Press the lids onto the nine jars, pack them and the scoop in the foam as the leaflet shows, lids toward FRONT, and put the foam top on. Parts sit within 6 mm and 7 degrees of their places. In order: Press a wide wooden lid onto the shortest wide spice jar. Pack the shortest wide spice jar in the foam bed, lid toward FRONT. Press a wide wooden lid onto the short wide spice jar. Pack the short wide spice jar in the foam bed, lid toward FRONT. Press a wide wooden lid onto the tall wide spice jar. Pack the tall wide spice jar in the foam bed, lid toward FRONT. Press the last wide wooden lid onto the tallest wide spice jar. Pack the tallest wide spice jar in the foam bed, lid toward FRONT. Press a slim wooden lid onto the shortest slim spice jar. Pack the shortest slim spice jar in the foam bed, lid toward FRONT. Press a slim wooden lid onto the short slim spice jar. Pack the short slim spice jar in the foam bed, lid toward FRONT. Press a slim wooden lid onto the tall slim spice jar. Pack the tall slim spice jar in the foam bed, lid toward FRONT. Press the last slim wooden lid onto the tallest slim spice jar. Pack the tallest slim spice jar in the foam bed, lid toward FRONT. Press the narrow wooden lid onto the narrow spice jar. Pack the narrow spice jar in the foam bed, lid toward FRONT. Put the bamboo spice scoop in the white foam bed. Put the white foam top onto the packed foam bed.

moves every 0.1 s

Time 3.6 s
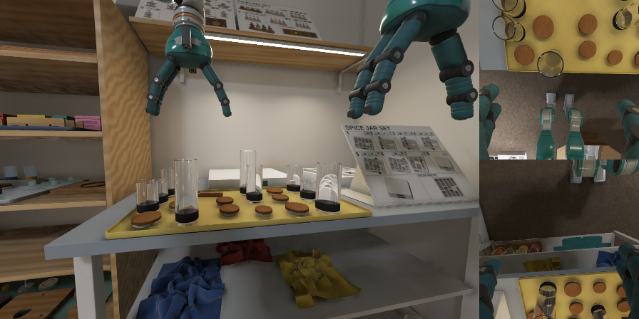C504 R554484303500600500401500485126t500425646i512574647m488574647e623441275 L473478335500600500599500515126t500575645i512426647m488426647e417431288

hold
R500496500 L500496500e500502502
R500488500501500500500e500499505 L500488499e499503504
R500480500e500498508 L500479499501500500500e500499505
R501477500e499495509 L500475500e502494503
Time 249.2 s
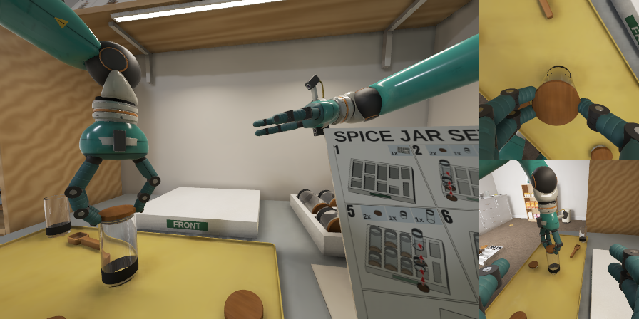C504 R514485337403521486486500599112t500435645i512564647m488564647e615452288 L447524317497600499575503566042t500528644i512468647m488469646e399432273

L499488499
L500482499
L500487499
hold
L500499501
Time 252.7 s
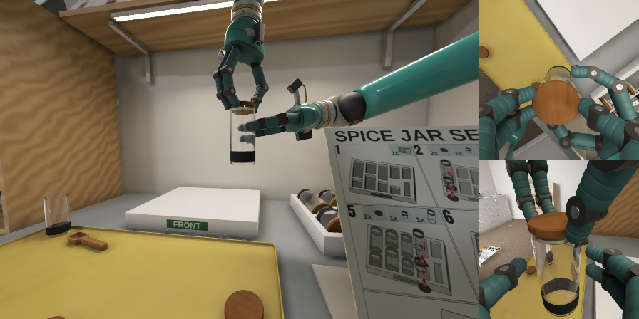C504 R503488335403520486486499599062t500456646i512535647m488536647e611453292 L501476334498600499575502566042t500528644i512468647m488469646e450422282

Rt500508500i500488500m500488500
Rt500511500i500493500m500489500
Rt500512500i500500499m500494499
Rt500512500m500499499
Rt500513497i500486496m500487496
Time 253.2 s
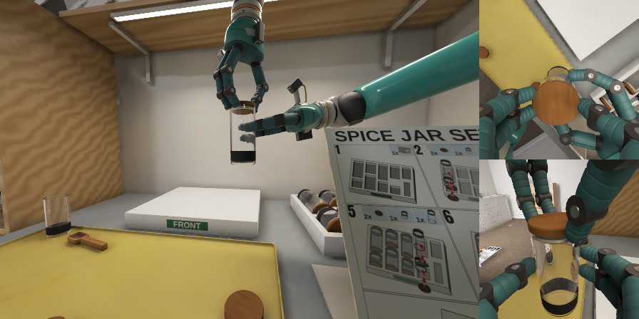C504 R503488335403520486486499599047t500466646i512531647m488529647e611453292 L501476334498600499575502566042t500528644i512468647m488469646e450422282

Rt500526491i500472492m500473491
Rt500537483i500463486m500463485 Lt500471489i500527493m500526493
Ri500466487m500466486 L500500500t500490497i500509498m500509498
Rt500539482m500466486 Lt500501500i500499500m500499500
Rt500539483 Lt500502500i500498500m500498500
Lt500503500i500497500m500497500
Lt500503500i500497500m500497500
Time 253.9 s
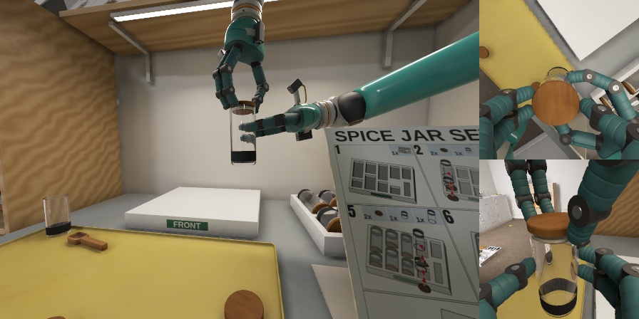C504 R503488335403520486486499599043t500467645i512527646m488527647e611453292 L501476334498600499575502566049t500531644i512465647m488465647e450422282

Lt500510501i500493500m500493500
Li500494500m500493500
Li500497500m500496500
Lm500499500
L500498500m500501500
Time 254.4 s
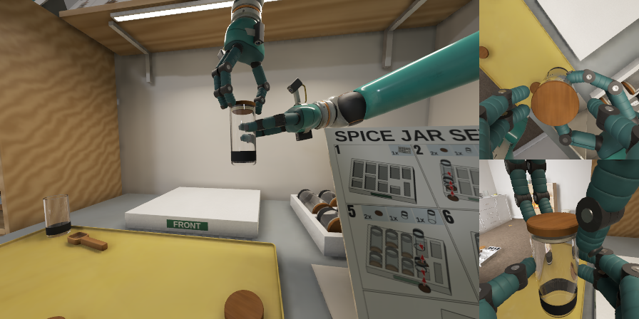C504 R503488335403520486486499599043t500467645i512527646m488527647e611453292 L501476334498600499575502566064t500540645i512459647m488459647e450422282

L500487500
L500475497
L500469483
R502500500501499499500 L499470466
R509501503503497497500 L498486453499501500500
